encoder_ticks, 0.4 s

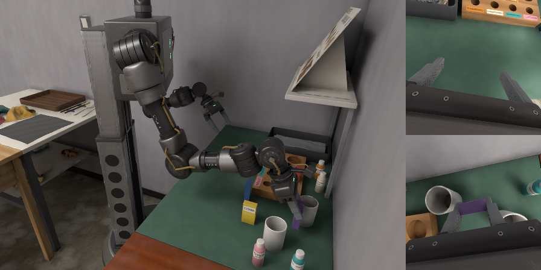R joints 19 6 27 97 -15 -86 8, 577 -465 104, 47 -16 -87, -35 -94 -1, 43. L joints -13 2 -35 136 39 -81 -40, 374 87 123, 55 -35 -75, -53 -85 0, 110. Torso joints 797. Base. Camera 287 -1082 668, -1 89 -45, 100 1 1
2259,2113,2352,3153,1874,1064,2138,43,1901,2076,1647,3595,2491,1129,1594,110,797,0,0,2048

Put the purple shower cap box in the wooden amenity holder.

2187,2111,2249,3257,1910,1029,2226,38,1901,2076,1647,3596,2492,1129,1592,110,797,0,0,2048
